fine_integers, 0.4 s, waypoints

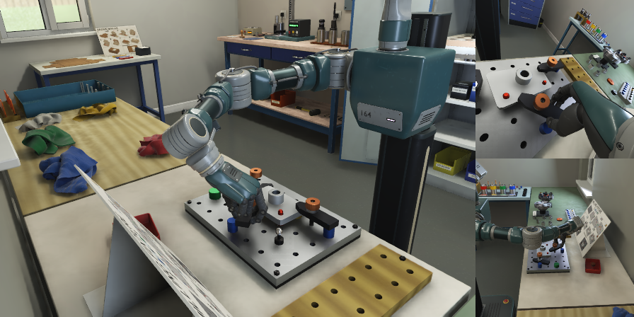R 560 0 43, -12 -8 -99, -56 83 0, 24, tips 14 28 124, 24 66 125, 6 67 125, -10 42 56, -22 42 51. Base. Camera 965 540 484, -54 -74 -41, -80 60 -4
55980,30,4292,8715,-28759,670,2387,1416,2791,12386,2403,6640,12500,615,6715,12473,-970,4238,5607,-2201,4188,5079,0,0,0

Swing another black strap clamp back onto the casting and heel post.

56477,-983,4594,4269,-29763,329,924,1921,6057,11007,2164,4922,11917,540,5090,11788,-977,4254,5587,-2172,4190,5075,-4,-4,-1
